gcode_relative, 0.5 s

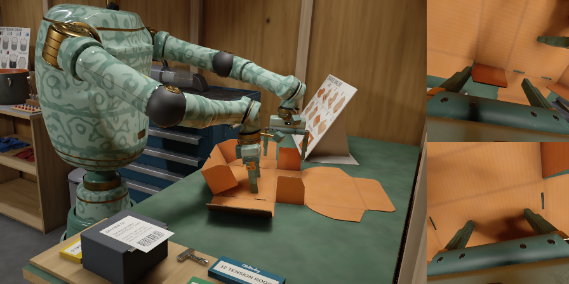R 537 -68 16, 18 1 -98, 6 -100 0, 110. L 609 90 58, -2 -2 -100, -100 -7 2, 110. Base. Camera 637 -1109 450, -21 93 -29, 97 23 3

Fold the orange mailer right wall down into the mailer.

T1 G91 G1 X0.3 Y0.4 Z-0.5 A0.0 B0.0 C0.0 S110.0
T2 G91 G1 X-17.7 Y-0.6 Z25.3 A-0.1 B5.8 C-0.3 S106.7
